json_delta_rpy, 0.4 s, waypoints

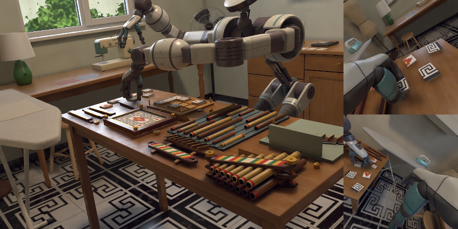R 584 -551 1062, 0 0 -100, 100 0 0, 119, tips 21 -14 152, 30 130 154, 6 130 155. L 789 -219 829, 0 0 -100, -31 95 0, 45, tips 22 -25 153, 30 -90 155, 5 -90 155. Base. Camera 1542 1336 1265, -50 -81 -31, -83 56 -10

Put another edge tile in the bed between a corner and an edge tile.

{"right": {"position": {"x": -0.7, "y": 0.1, "z": 0.5}}, "left": {"position": {"x": -11.7, "y": 65.6, "z": 46.3}, "rotation": {"roll": 0.0, "pitch": 0.0, "yaw": 21.4}, "grip": 0.26, "thumb": {"thumb_x": 0.5, "thumb_y": -9.9, "thumb_z": -1.6}, "index": {"index_x": -0.1, "index_y": 7.0, "index_z": -1.0}, "middle": {"middle_x": 0.1, "middle_y": 4.8, "middle_z": -1.1}}, "base": {"forward": 0.1, "left": 0.0, "turn_left": 0.0}}
